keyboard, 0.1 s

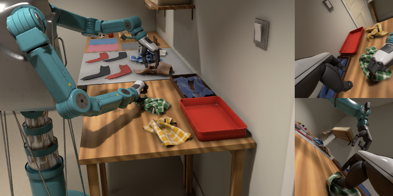R -35 569 1483, 34 71 62, 33 -71 62, 15, tips 15 26 124, 15 68 125, 6 44 74. L 3 440 1546, 0 100 -1, -88 0 48, 21, tips 15 -22 124, 15 -72 125, 6 -44 74. Base. Camera 603, -1 37 93, 100 3 0

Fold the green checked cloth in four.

R> a1 x5 thumb 0 1 0 index 0 -1 0 L> x1
